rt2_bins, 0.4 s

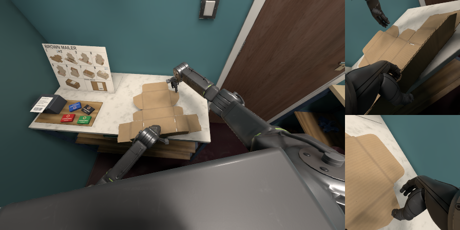R 656 -133 79, -19 -3 -98, 97 14 -19, 43, tips 13 11 104, 18 67 105, 3 67 105, -11 68 102, -23 69 91. L 368 26 18, -9 2 -100, -96 25 10, 43, tips 13 -11 104, 18 -68 105, 4 -67 105, -10 -68 102, -23 -70 92. Base. Camera 116 -12 670, 50 -10 -86, -19 -98 0

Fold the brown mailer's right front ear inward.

0 111 132 118 128 130 127 118 128 128 128 128 128 128 128 128 128 128 128 128 128 128 128 128 128 128 128 128 128 98 127 128 128 127 129 128 128 128 128 128 128 128 128 128 128 128 128 128
